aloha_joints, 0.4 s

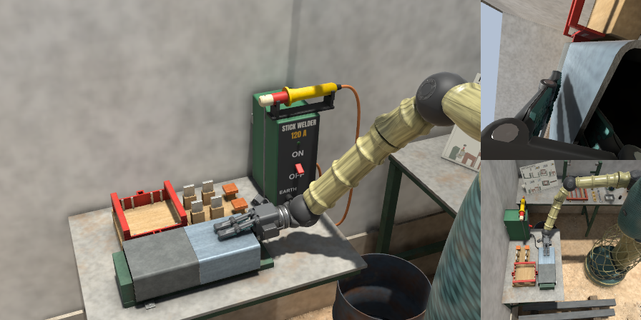R joints 85 12 33 69 -110 61 113, 824 102 104, 11 99 -3, 0 -3 -100, 12. Torso joints 767. Base. Camera -184 552 1049, 75 -37 -55, -45 -89 -1
[1.482, 0.213, 0.572, 1.199, -1.917, 1.064, 1.970, 0.11, 0.767, 0.000, 0.000, 0.000]

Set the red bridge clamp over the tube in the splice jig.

[1.483, 0.221, 0.568, 1.207, -1.918, 1.071, 1.968, 0.30, 0.767, 0.000, 0.000, 0.000]
